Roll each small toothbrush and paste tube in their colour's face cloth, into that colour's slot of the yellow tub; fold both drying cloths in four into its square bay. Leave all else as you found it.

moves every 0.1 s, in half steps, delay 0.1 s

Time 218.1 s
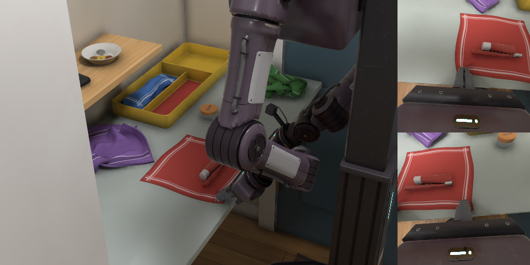C534 R531748588438570535549500587000e625651589 L508748548438571535549500587002e515656476

R499502496 L503504505
R499502496 L503504505
R497502495
L503502505
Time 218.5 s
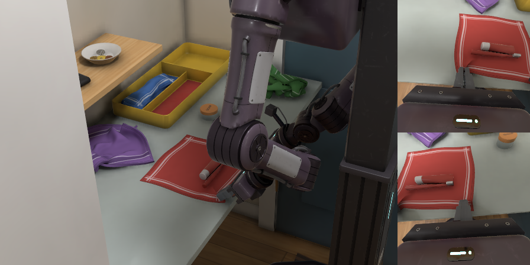C534 R531748587438570535549500587000e624651589 L509748549438570535549500587002e515657477

R499502496 L503502505
R497502495 L502504507
hold
hold
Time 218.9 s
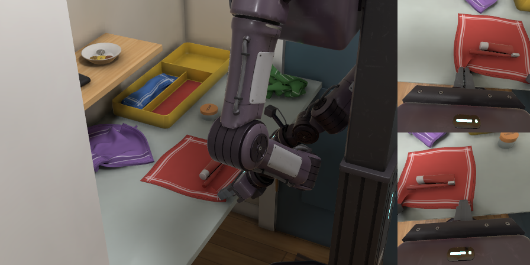C534 R530748586438570535549500587000e624651588 L509748550438570535549500587002e516657478

hold
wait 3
R499498502496500492540
R499494504491500487500
R496490505490500484500
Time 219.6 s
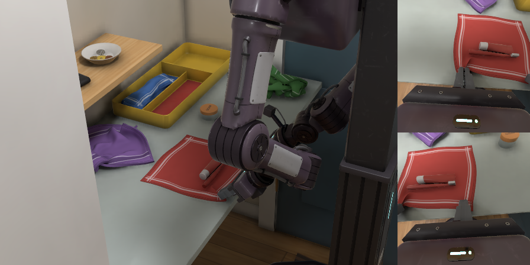C534 R530748586440573533549500587000e625651589 L509748550438570535549500587002e516657478

R497488503490500484500
R499488504491500487500
R501492503495500490500e501502509
R499496502
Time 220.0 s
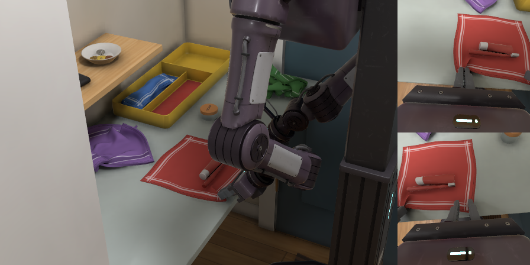C534 R530746587448581528549501587035e626650590 L509748550438570535549500587002e516657478

hold
hold
hold
R500504500500500500496 L499502502503506497500
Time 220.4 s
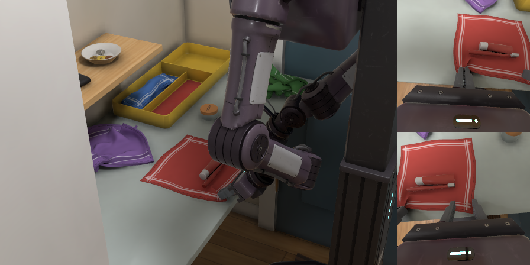C534 R530745587449582528549500587040e625651590 L509748550438570535549500587002e516657478

R499510497 L499500502508510494500
R497512497 L500498500510512495500
R497510497 L500496500510512495500
R499510497 L500496500511512493500
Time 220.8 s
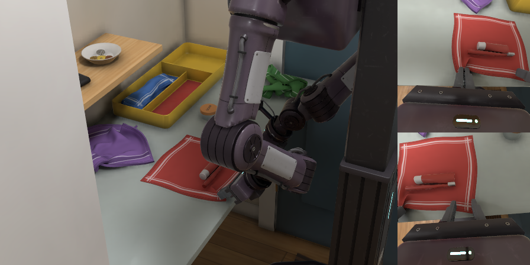C534 R529748586449582528549500587036e624651590 L509748550444570544555492583002e511654473

R499508497 L502496501510512495500
R500506500 L502496501505508497500
hold
hold
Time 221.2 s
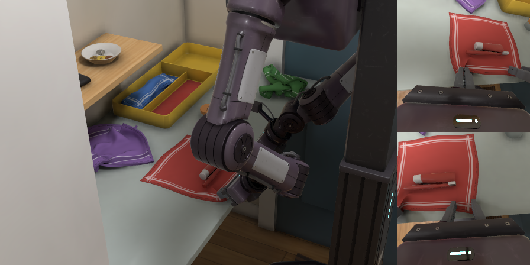C534 R529749586449581528549500587036e623652589 L509747550449569550560487579002e508652471

hold
R502502501500500500496
hold
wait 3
R502502501499500497496
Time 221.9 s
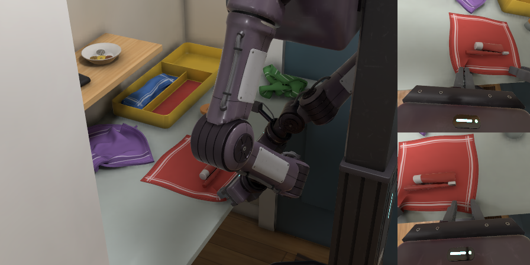C534 R529749586449581528549500587032e623652589 L509747550448569550560487579002e508652471

hold
R502502501500498500496
hold
R502502501500500500496
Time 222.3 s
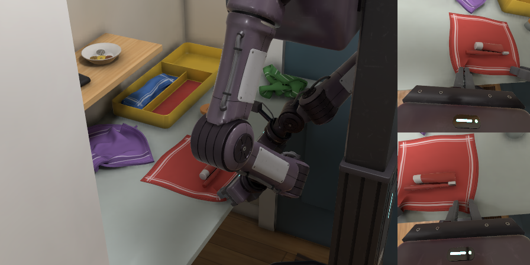C534 R529749586449582528548500587024e623652590 L509747550448569550560487579002e508652471

hold
R502502501500500500496
hold
R502502501498500499496
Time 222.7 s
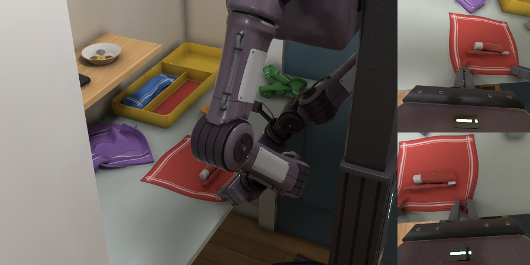C534 R529749586449581528549500587017e623652590 L509747550448569550560487579002e508652471

hold
R502502501501500498497
hold
R503502499500500500497
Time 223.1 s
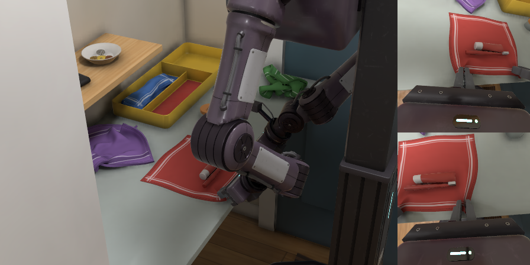C534 R529749586450582528549500587009e623652589 L509747550448569550560487579002e508652471

hold
R502502501500500500497
hold
hold
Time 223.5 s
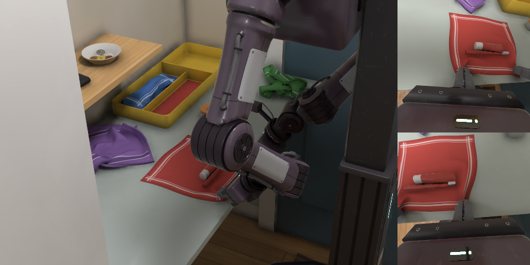C534 R529749586449581528549500587002e623652589 L509747550448569550560487579002e508652471

hold
R501502498
R499502496498500499506
R498502493
R498502493
R499502491
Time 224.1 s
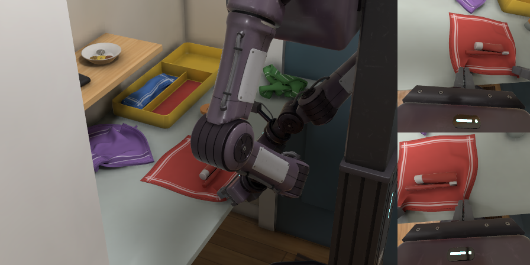C534 R528749585449582528549501587002e622652589 L509747550448569550560487579002e508652471

R498502493
R500502494
R500502494
R498502493
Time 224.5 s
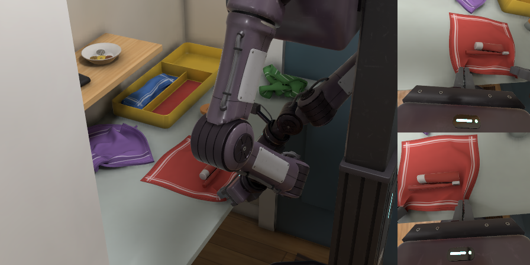C534 R527749583449582528549501587002e622652588 L509747550448569550560487579002e508652471

R497502495
hold
hold
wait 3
Re495506515
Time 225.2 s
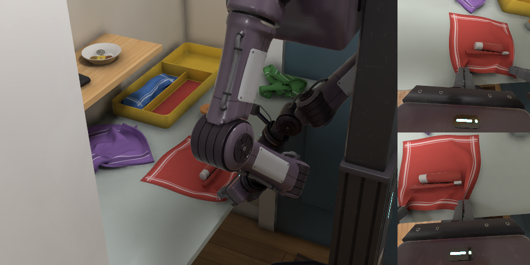C534 R527749583449582528549501587002e621652587 L509747550448569550560487579002e508652471

R501502498e488516545
Re481522563
Re475522568
Re471518566
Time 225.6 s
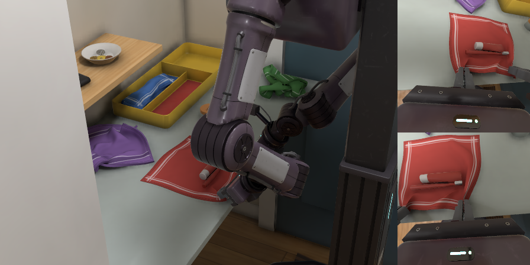C534 R527749582449582528549501587002e617656599 L509747550448569550560487579002e508652471

Re466516563
Re461514559
Re458512556
Re454510553
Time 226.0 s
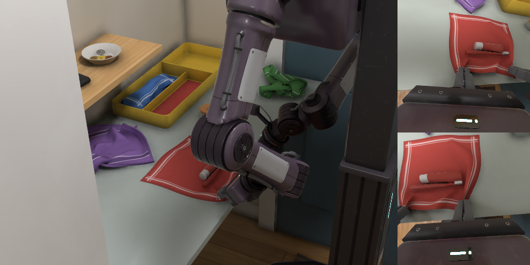C534 R527749582449582528549501587002e609659612 L509747550448569550560487579002e508652471

Re451508550
Re448504547
Re447502542
Re446500540
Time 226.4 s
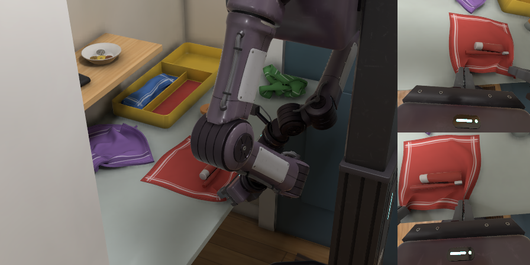C534 R527749582449582528549501587002e598660622 L509747550448569550560487579002e508652471

Re443500537
Re442496532
Re441494528
Re440492525
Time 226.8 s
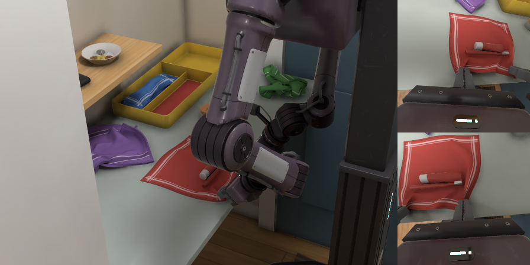C534 R527749583449582528549501587002e586660629 L509747550448569550560487579002e508652471

Re439490523
R502498501497500495500e459486525 L500496500497500495500
R502490501495498490500 L500488500495500488500e473484492
R499480502488498484500 L497480503491500482500
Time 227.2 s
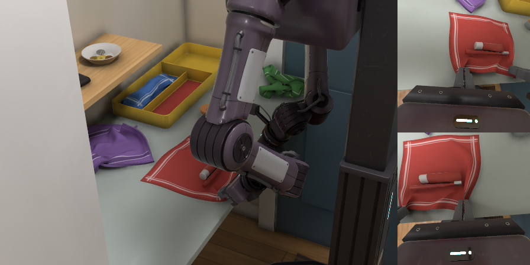C534 R527748583451583527549501587002e577657635 L509747550450572549559486579002e506651470

R494474505486498479500 L494476506487500475500
R487470507484498478500 L488474511484500472500
R482472509482498478500 L483474514484500472500
R479474514482498476500 L481478515484500472500
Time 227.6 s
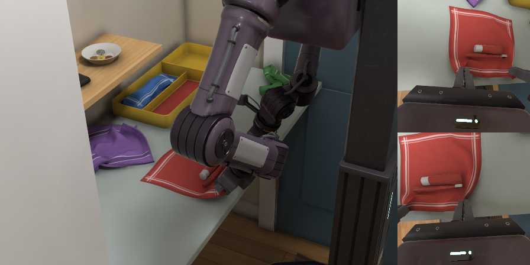C534 R524743584465592517548503588002e588654642 L507742552465584541556484581002e497643465

R476476518484498476500e559506478 L478480518484500472500
R473480519484498478500e542516459 L473484519484500472500
R470484522484498478500e530526430 L469488520483500474500
R470490524484500478500 L469492518483500474500
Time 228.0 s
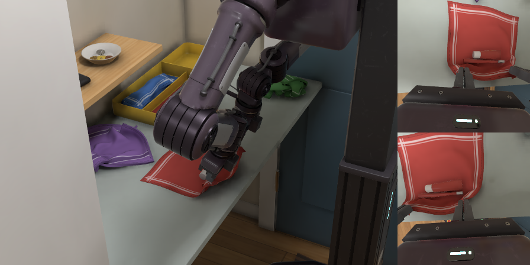C534 R518738588481598504548505588002e599657633 L501738556483594530553483583002e492640465

R471494527484500476500 L467496519484500472500
R471498527484500476500 L467502519484500472500
R471504527486500477500 L469506520482500471500
R472508523484500476500 L470510522482500471500
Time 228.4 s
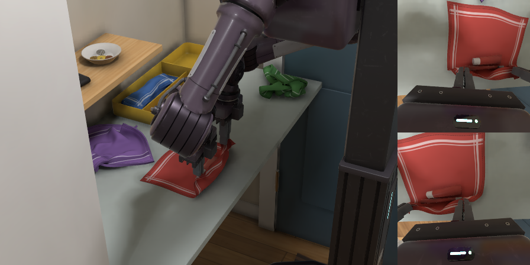C534 R512737593499600491549508587002e593663609 L493737560502598518550483585002e490645476

R473512521484500476500 L475514521482498471500e473518586
R478516518484500476500 L480518519482498471500
R481518515484500478500 L481520515484500472500
R484522512484500478500 L486522512484500472500
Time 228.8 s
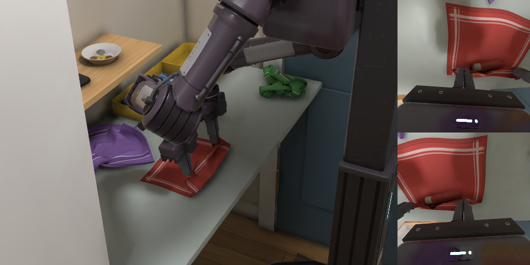C534 R506741598517596479551510586002e573663599 L487741564524597505545484588002e485648495

R489524509486502477500 L491524508484500472500
R494522506488502479500 L496524505486500477500
R499518504490500486500 L499518502488500484500
R502510501494500492500 L502510501493500489500
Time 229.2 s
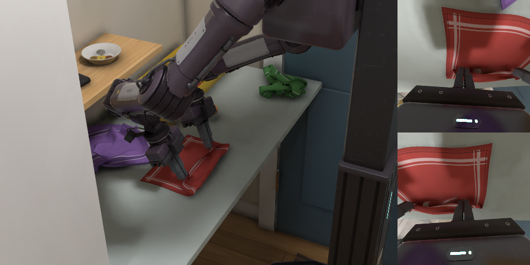C534 R503746599533589468553511584002e559660604 L485747566542590495542485589002e483647514

L503502499
R503500499
hold
hold
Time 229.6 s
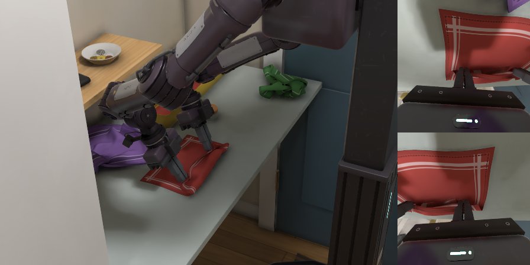C534 R503747599535588467553511584002e558659605 L485747566545589493542486590002e483647516

hold
R502498501
hold
R504498499
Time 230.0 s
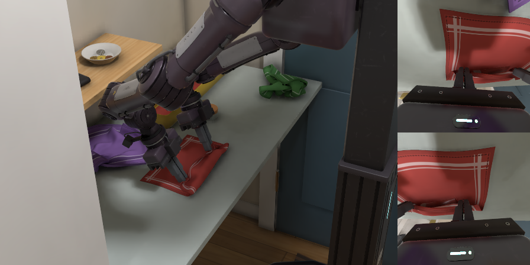C534 R503747599535588467553511584002e558659605 L485748566545589493542486590002e483647516

hold
hold
hold
hold
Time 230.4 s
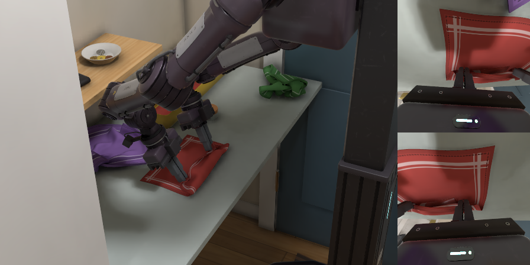C534 R504747599535588467553511584002e558659605 L485747566545589493542486590002e483647516

hold
hold
hold
hold
hold
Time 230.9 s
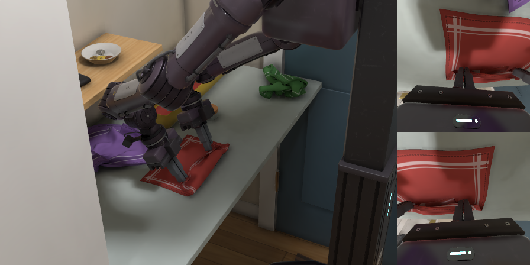C534 R503747599535588467553511584002e558659605 L485747566545589493542486590002e483647516

hold
hold
R497498503498500499500 L499500502499500497500
R492500506497500497500e470486524 L494500505497500495500
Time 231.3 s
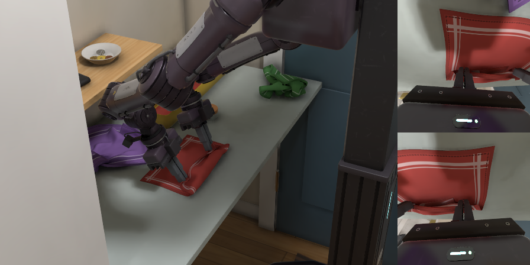C534 R503747599535588467553511584002e558659605 L485748566546589493542486590002e483647518

R484500510497500495500e458480533 L489502507495500494500
R481500513497500495500e454476534 L480500511495500496500
R484500510497500497500e460478527 L459498519499498502500e505470579
R489500509499500497500 L474498509498498499500e508472569
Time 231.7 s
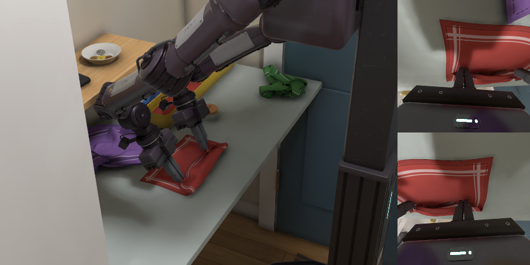C534 R500748601538585465553511584002e549655611 L480748569548587491542487590002e483642531

R503500499500500500500 L501500498500502500500
R504498495
L504498499500500500500
hold
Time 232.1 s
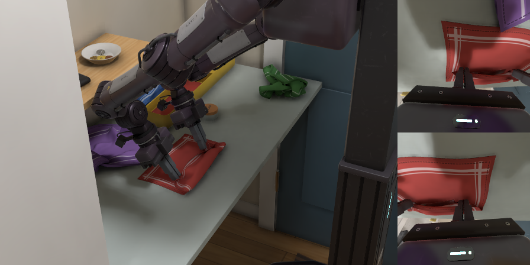C534 R500747601538585464553511584002e549655611 L480748569548587491542486590002e483642531

hold
hold
hold
R502498501502500501531 L502498501500500500531
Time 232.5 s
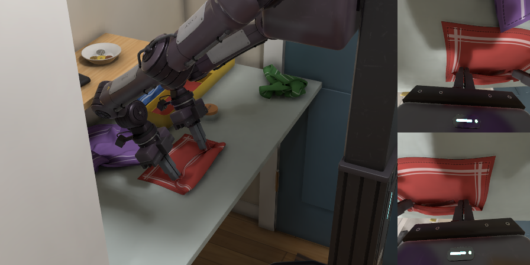C534 R500747601538585464553511584002e549655611 L480748569548587491542486590002e483642531

R499498502503500503500 L502498501501500503500
R497500501505500506500 L502498501502502507500
R499500502505498506500 L503498499501502509500
R502498501507498504500 L505496497503500509500
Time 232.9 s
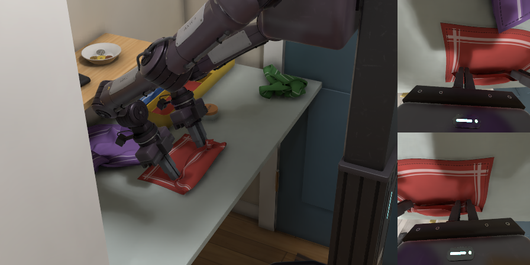C534 R499748602536587467553510584029e551656610 L480748570545589491543487589016e483644525

R502496501507500504500 L503496497504500508500
R500496500505500506500 L503498499502502507500
R500498500505498506500 L499498502501502509500
R499498504506498506500 L499498502503500509500
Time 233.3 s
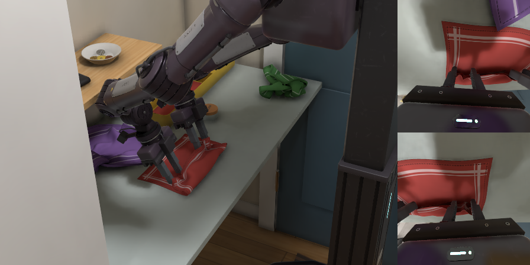C534 R499747602533590471552508585033e554658609 L480748569540591493544488589033e483646519

R494496506509500511500 L493496502504500514500
R489496507510500514500 L483494507505502518500
R486494512513500519500 L476492509507502525500
R483492516516500524500 L469490513510500530500
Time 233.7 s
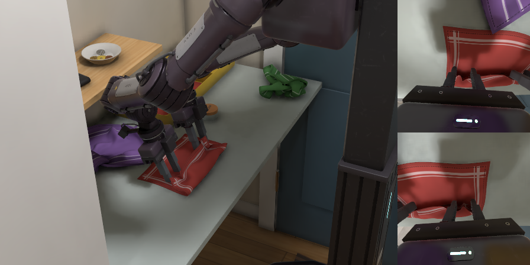C534 R496747604525594478551507586033e561660610 L477747571528596495546491588033e483647511

R480492519518498524500 L466490517511500533500
R477492520520498525500 L466492517513500533500
R476494522520500525500 L466494517513500533500
R478494523518500524500 L466494517511500533500
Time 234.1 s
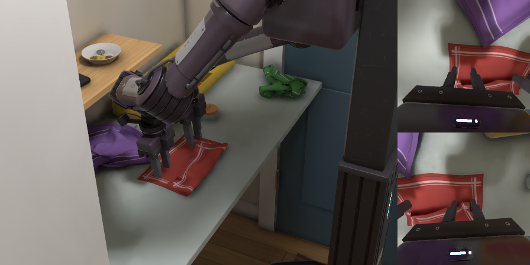C534 R491745608507599492549504587033e569662616 L469746574504600504548495588033e483647502

R478496525517500526500 L468492515510500530500
R478496525517500526500 L471492514511500526500
R478496523516500524500 L479494512508500521500
R481496519515500519500 L486496506505500516500
